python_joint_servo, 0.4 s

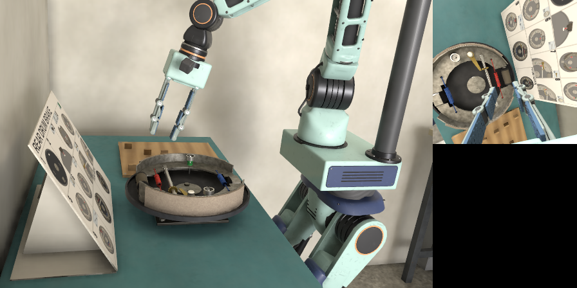R joints -77 27 -84 123 42 44 59, 474 41 208, 28 0 -96, 96 0 28, 40. Torso joints 368. Base. Camera 631 1041 514, -26 -91 -32, -96 25 9
arm.servo_j([-1.340, 0.470, -1.468, 2.139, 0.729, 0.770, 1.030])
arm.gripper.move(0.040)
torso.move(0.368)
base.move(0.000, 0.000, 0.000)

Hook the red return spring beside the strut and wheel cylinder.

finish()
